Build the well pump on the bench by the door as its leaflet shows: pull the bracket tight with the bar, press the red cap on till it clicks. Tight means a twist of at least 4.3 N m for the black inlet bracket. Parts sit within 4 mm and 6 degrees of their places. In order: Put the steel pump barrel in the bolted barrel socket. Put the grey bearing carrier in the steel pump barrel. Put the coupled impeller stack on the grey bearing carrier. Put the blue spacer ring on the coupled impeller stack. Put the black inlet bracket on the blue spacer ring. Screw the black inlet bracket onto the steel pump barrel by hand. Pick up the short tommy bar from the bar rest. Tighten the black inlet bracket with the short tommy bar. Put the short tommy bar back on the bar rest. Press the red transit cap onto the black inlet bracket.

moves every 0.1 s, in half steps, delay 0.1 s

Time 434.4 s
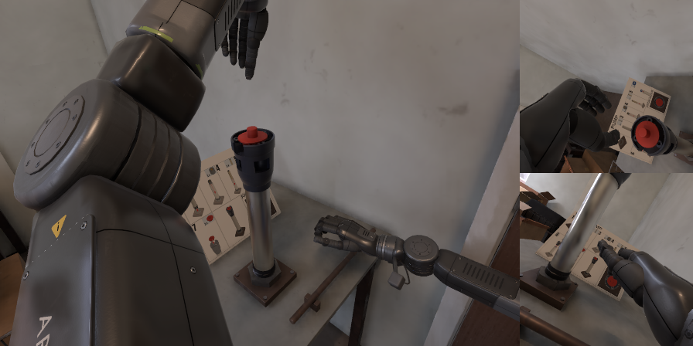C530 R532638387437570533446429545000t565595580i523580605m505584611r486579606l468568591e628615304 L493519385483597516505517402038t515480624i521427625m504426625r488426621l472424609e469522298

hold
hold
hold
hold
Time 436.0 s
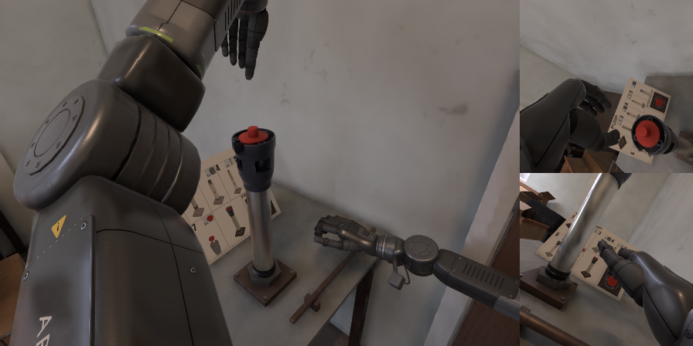C530 R532638387437570533446429545000t565595580i523580605m505584611r486579606l468568591e628615304 L493519385483597516505517402038t515480624i521427625m504426625r488426621l472424609e469522298

hold
hold
hold
hold
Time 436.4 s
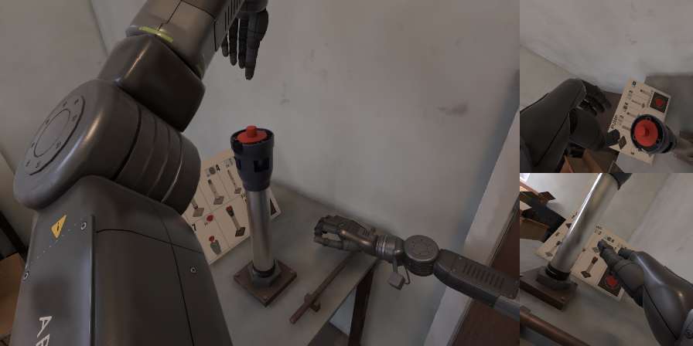C530 R532638387437570533446429545000t565595580i523580605m505584611r486579606l468568591e628615304 L493519385483597516505517402038t515480624i521427625m504426625r488426621l472424609e469522298

hold
hold
hold
hold
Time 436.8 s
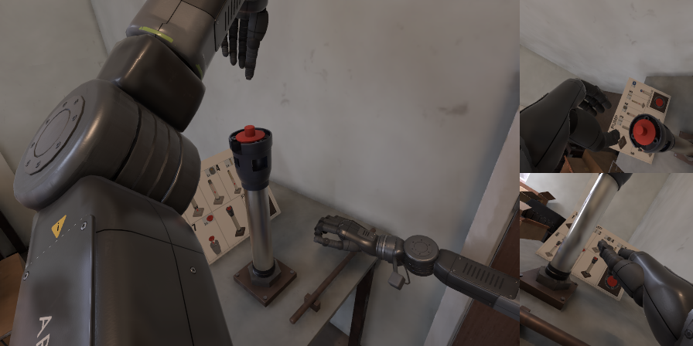C530 R532638387437570533446429545000t565595580i523580605m505584611r486579606l468568591e628615304 L493519385483597516505517402038t515480624i521427625m504426625r488426621l472424609e469522298

hold
hold
hold
hold
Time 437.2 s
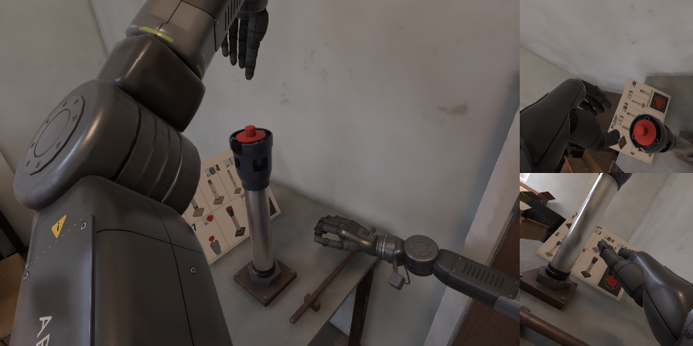C530 R532638387437570533446429545000t565595580i523580605m505584611r486579606l468568591e628615304 L493519385483597516505517402038t515480624i521427625m504426625r488426621l472424609e469522298

hold
hold
hold
hold
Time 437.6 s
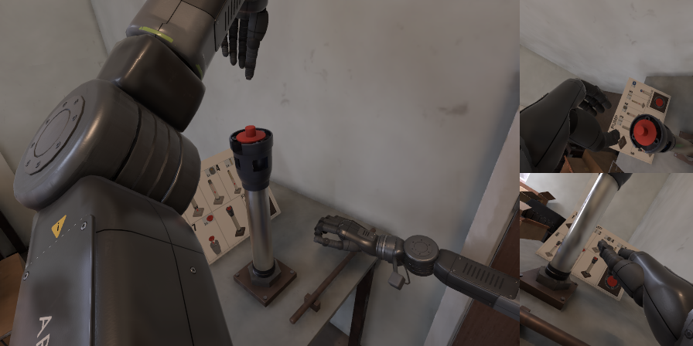C530 R532638387437570533446429545000t565595580i523580605m505584611r486579606l468568591e628615304 L493519385483597516505517402038t515480624i521427625m504426625r488426621l472424609e469522298

hold
hold
hold
hold
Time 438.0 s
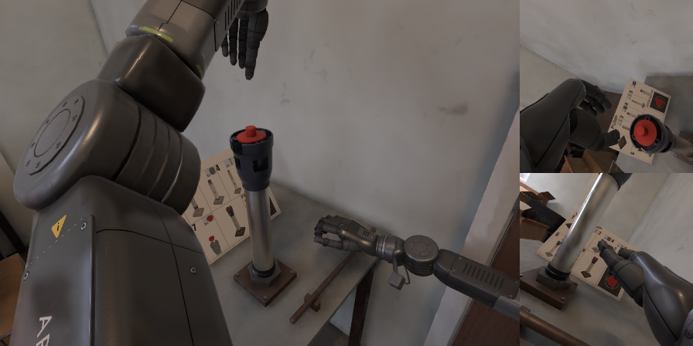C530 R532638387437570533446429545000t565595580i523580605m505584611r486579606l468568591e628615304 L493519385483597516505517402038t515480624i521427625m504426625r488426621l472424609e469522298

hold
hold
hold
hold
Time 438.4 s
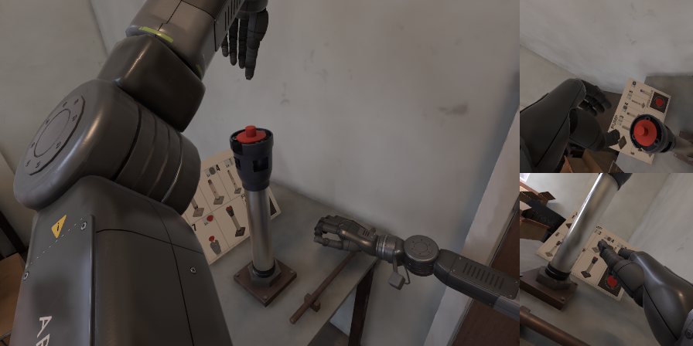C530 R532638387437570533446429545000t565595580i523580605m505584611r486579606l468568591e628615304 L493519385483597516505517402038t515480624i521427625m504426625r488426621l472424609e469522298

done
